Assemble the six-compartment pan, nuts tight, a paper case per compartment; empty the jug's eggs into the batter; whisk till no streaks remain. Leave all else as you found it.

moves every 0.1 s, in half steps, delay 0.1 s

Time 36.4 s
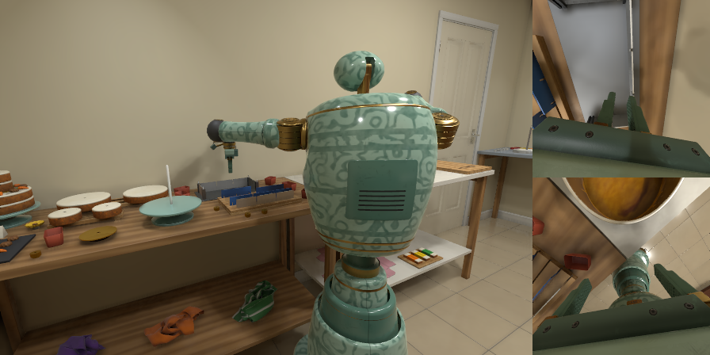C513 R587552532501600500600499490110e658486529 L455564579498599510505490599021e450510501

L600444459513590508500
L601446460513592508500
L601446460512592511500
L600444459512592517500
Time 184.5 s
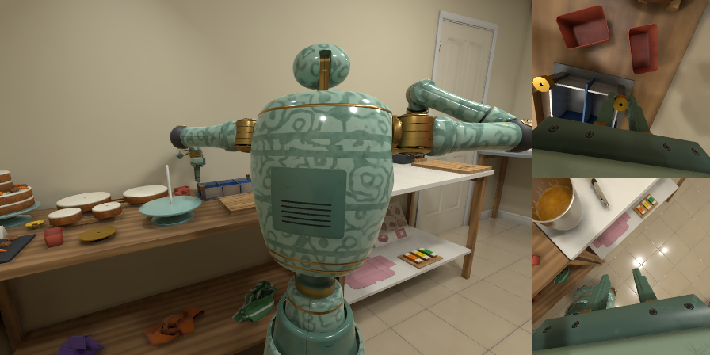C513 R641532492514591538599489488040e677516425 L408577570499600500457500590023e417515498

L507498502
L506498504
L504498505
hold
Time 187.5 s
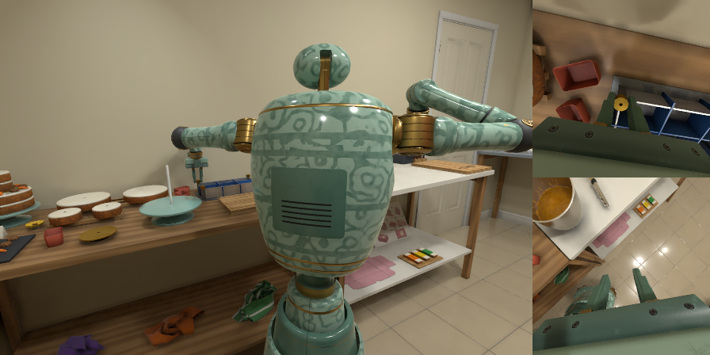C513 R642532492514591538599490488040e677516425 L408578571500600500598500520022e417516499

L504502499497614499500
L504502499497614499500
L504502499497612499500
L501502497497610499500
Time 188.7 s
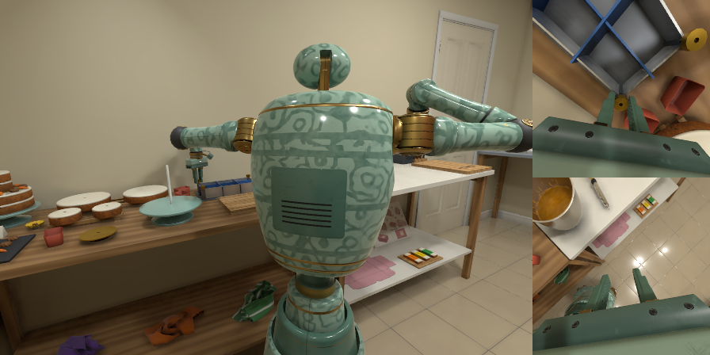C513 R642532492514591538599490488040e677516425 L408578570500600501430500428022e417516498

L500502500497566499500
hold
hold
hold
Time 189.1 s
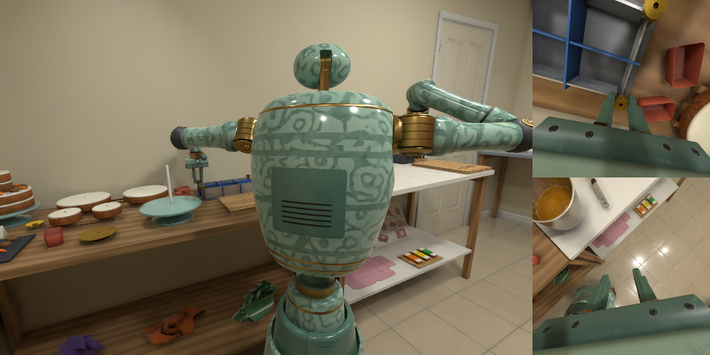C513 R642532492514591538599490488040e677516425 L408578570500600500413500452022e417516498

L503500501500452500514
L503498501500404500500
L503496501500386500500
L500496500498384501500
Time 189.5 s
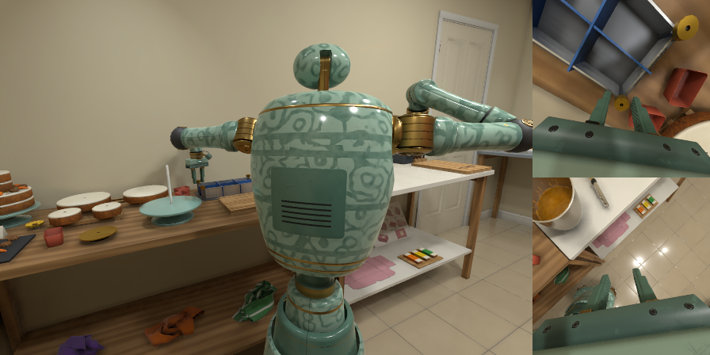C513 R642532492514591538599490488040e677516425 L409578570500600500452500412036e417516498

L498498501501384502500
L499500503501386502500
L500500500500388500500
L500500500500386500500
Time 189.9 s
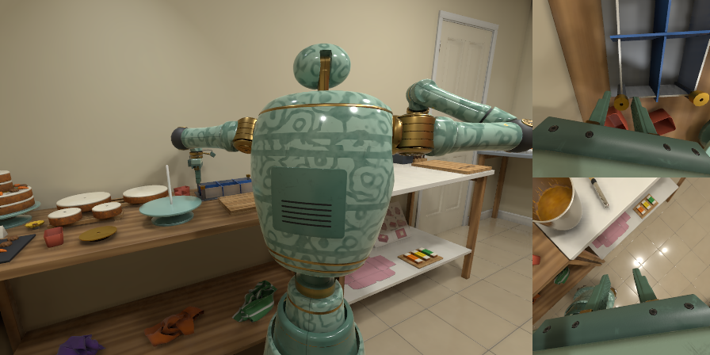C513 R642532492514591538599490488040e677516425 L409578570500600500536500407036e417516499

L498498501501384502500
L498498501501386502500
L498500501501388502500
L497500499500386500500
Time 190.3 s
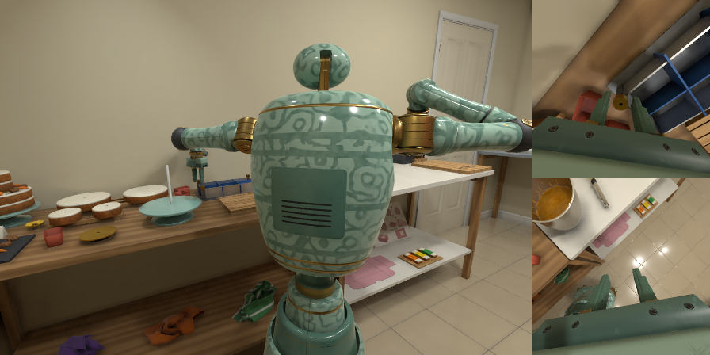C513 R642532492514591538599490488040e677516425 L408578571500600500595500468036e417516499

L497500499500386500500
L497498499501386502500
L499498498501386502500
L499498498500386500500
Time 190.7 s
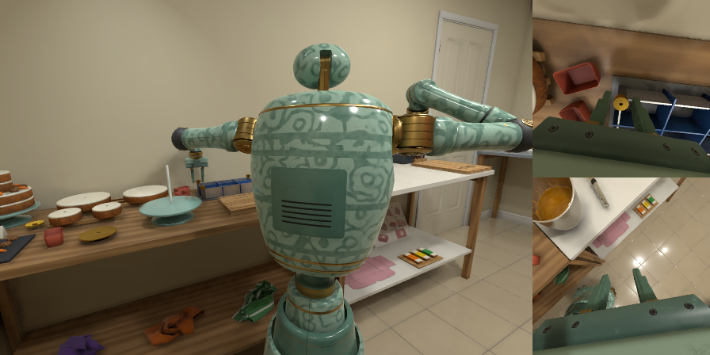C513 R642532492514591538599490488040e677516425 L408578570500600500586500551036e417516499

L499500498500386500500
L499500498501386502500
L499500498501386502500
L499498498503386501500
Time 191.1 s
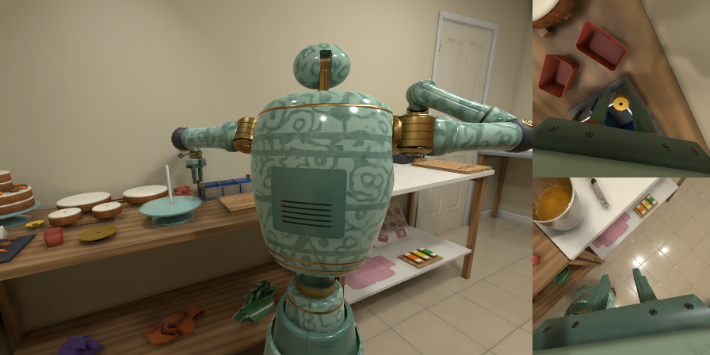C513 R642532492514591538599490488040e677516425 L407578570500600499516501599036e417516499

L501498497503386501500
L501498496501402502464
L499500498500482500500
L500500500499568498500
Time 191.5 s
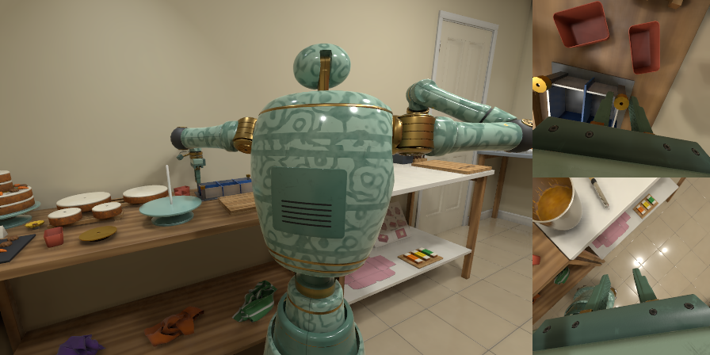C513 R642532492514591538599490488040e677516425 L408578570500600500461500592023e417516498

L500500500499608498500
L501500502499616498500
L501500502499616498500
L501500502499614498500
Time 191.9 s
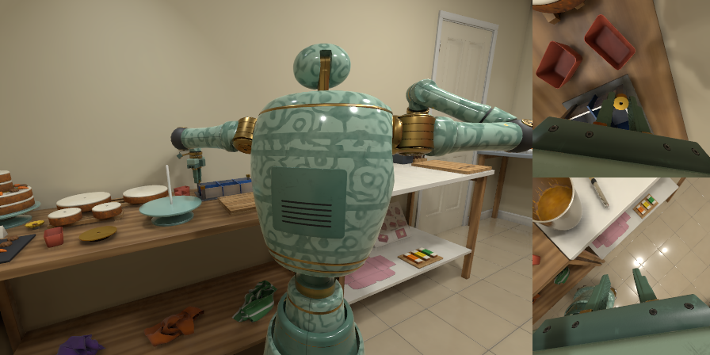C513 R642532492514591538599490488040e677516425 L408578570500600500543500590023e417516498

L501500502500612500500
L501500502500614500500
L501500502499614498500
L501500502499614498500
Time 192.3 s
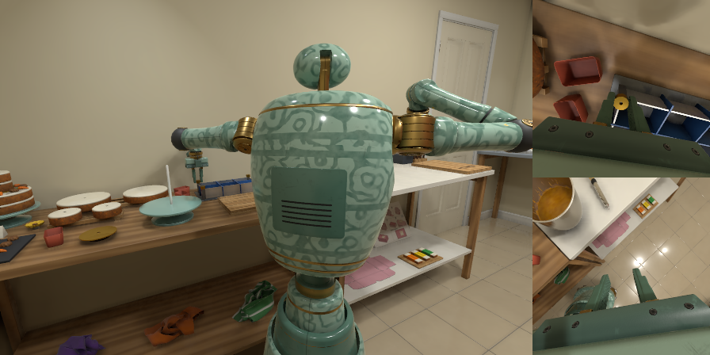C513 R642532492514591538599490488040e677516425 L408578570500600500596500526023e417517499

L503500501499614498500
L503500501499614498500
L503500501499614498500
L503500501499616498500
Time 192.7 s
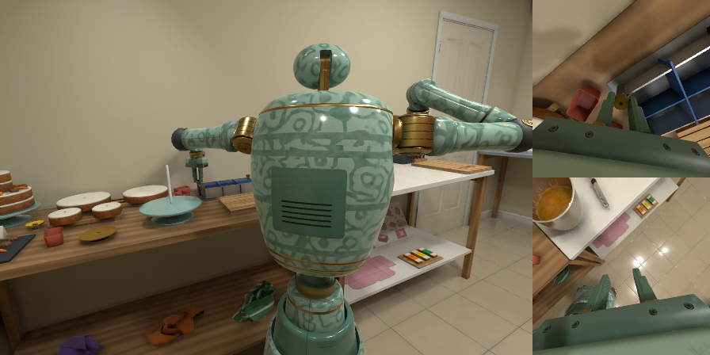C513 R642532492514591538599490488040e677516425 L408578570500600500582500443023e417517499

L502500499499614498500e498494501
L502500499499614498500
L502500499499614498500
L502500499499614498500
